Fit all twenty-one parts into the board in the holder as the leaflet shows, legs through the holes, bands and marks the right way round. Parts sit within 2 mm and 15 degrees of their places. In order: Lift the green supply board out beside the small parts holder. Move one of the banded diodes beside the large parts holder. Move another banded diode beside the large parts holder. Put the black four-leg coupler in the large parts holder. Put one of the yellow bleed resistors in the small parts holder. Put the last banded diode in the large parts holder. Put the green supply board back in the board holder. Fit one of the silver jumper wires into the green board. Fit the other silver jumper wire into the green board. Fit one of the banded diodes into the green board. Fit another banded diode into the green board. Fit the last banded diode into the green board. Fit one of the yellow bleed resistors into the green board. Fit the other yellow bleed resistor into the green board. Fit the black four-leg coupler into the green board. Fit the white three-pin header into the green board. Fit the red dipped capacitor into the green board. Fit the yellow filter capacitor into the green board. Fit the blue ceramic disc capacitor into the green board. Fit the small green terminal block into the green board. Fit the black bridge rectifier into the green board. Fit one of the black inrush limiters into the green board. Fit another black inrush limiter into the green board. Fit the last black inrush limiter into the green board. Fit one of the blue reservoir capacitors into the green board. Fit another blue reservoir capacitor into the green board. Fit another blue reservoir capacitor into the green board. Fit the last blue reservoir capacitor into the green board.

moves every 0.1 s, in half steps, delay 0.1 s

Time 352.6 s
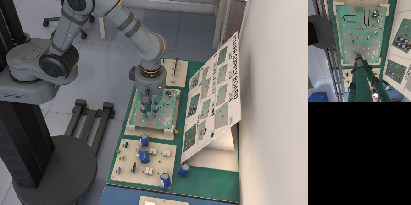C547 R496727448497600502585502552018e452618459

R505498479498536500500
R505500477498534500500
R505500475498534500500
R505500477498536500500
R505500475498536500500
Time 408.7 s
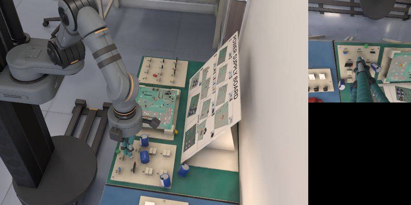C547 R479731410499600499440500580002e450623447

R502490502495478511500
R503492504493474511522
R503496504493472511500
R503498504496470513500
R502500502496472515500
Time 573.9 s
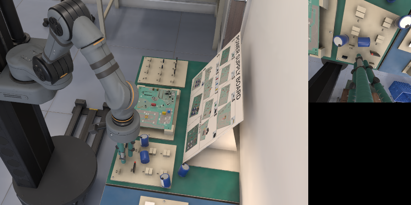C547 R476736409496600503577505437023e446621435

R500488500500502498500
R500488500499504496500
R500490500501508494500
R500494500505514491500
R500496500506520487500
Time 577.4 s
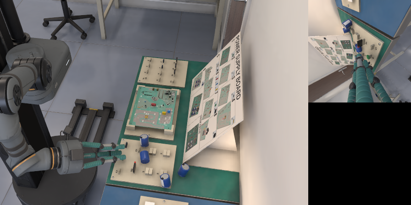C547 R472730408587534535486586451023e407645387

R498504500531508490500
R498504498531506490500
R496506499529504492500
R498506498525504493500
R500506500521504493500
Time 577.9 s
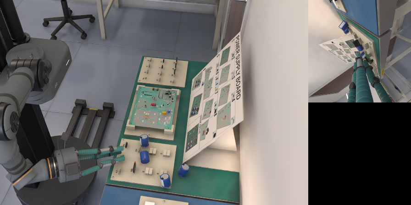C547 R471731407591516537491598480023e403660379

R500508500520502495500
R498508500518502496500
R498508500514502496500
R500510500508502497500
R502506500504500499500
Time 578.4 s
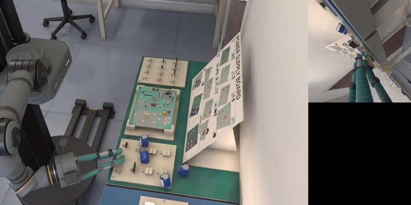C547 R471733407593505537496600498023e402670377

R500502500
hold
hold
R500508500
R500512500
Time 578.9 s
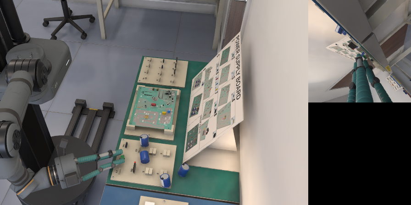C547 R471734407593504537496600500023e402672376

R500508500
hold
hold
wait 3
R499500504500500498500
R499502504
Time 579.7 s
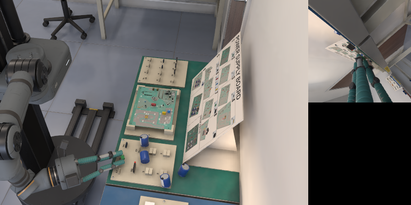C547 R471736407593504537496600500023e402674376

R498504502
R500506500
R500506500
R500504500
hold
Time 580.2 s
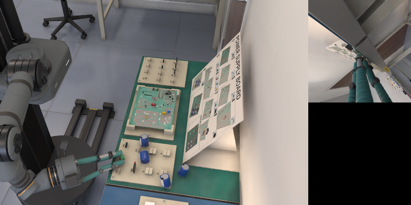C547 R471737408593503537497600500023e401675376

hold
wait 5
R500500500499504496500
R502500498499508494500
hold
hold
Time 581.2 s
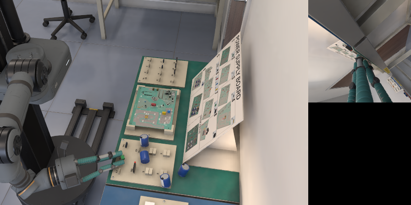C547 R471737408594501534499600499023e401677376

hold
R498500500500500500493
hold
R500500500
hold
hold
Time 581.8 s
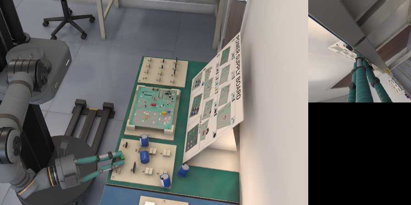C547 R471737408594501534500600499023e401678376

hold
hold
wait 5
R500498500
R500496500
R500496500
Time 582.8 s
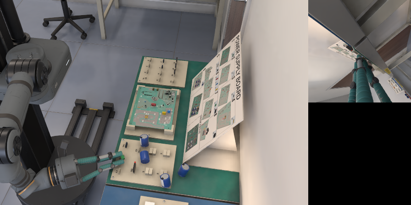C547 R471737408594501534500600499018e401677376

R500494500
R500494500
R500492500
R500484500500500502500
R500476502499500506500
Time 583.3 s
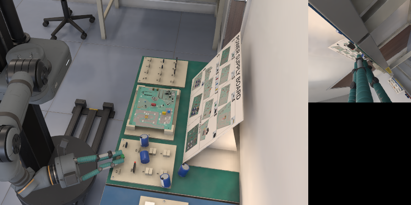C547 R471735408594501534499600499018e401676376

R503470506500500512500
R503466510500502518500
R506470515499502524500
R509476521500500528500
R512486529500500530500
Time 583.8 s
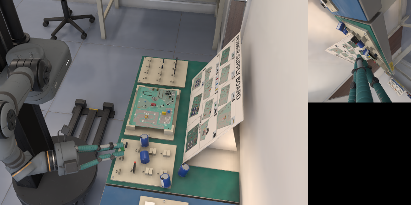C547 R472727410593518532482598498018e402657381

R513496533498502533500
R513500535498504533500
R513502533498504533500e541430577
R515504534498504533500e546434601
R515504538499504534500e553438620
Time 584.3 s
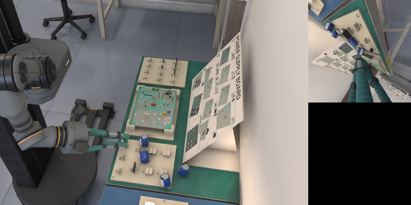C547 R475726419584546529453588498018e411634397

R514504543499506536500e556442626
R514504541497506535500e556450626
R513504539497506535500e553458622
R515504538497508537500e551462618
R513504539497508535500e544468613
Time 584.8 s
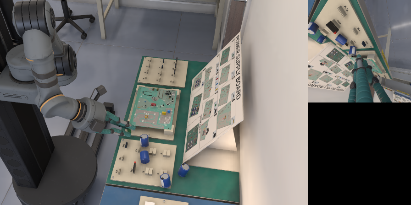C547 R478727430565572522426567499018e425619431

R513502539497508535500
R514502541495510535500
R513502539495510535500e527488591
R511502539494510533500e525494579
R511502537492512533500e523496565
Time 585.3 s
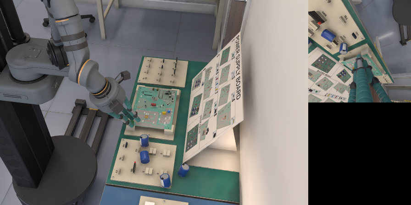C547 R482728441540591513408540502018e434613459

R510502531492512531500e523500551
R510502527494512529500
R507500523494510527500
R503500520493510523500
R502502514495508521500
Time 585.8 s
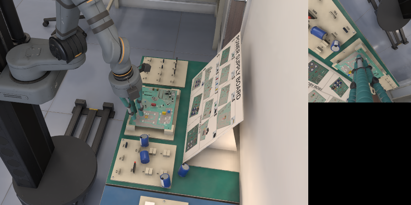C547 R484728449514599503401514509018e441613473

R501502510494506517500
R501502506496506513500
R498504502497506510500
R498510500497502506500
R500514500498500502500
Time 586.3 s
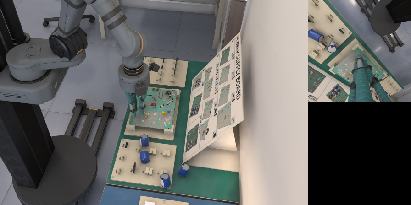C547 R484729451501600498401501514018e446615476

R500510500
R500504500
hold
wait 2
R498502502
R498504502
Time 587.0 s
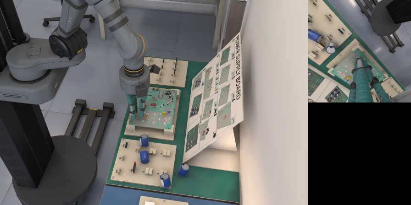C547 R484731451500600498401501514018e448616476

R500506502
R500506502
hold
hold
hold
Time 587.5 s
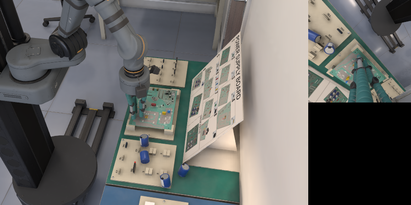C547 R484732452500600498401501514018e449616476

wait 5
R500502500500498498500
hold
R500502500498500500500
R500504500
R500502500500500500500
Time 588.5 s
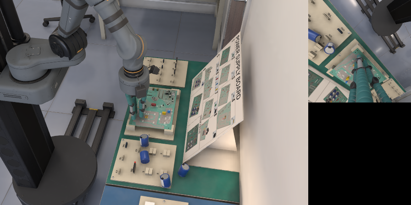C547 R484732452501600497401501514018e448616476

R500502500
R500504500
R500504500
R500502500
hold
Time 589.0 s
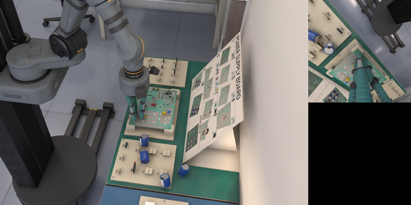C547 R484733452501600497401501514018e449616476

hold
hold
hold
R500500500500500500503
hold
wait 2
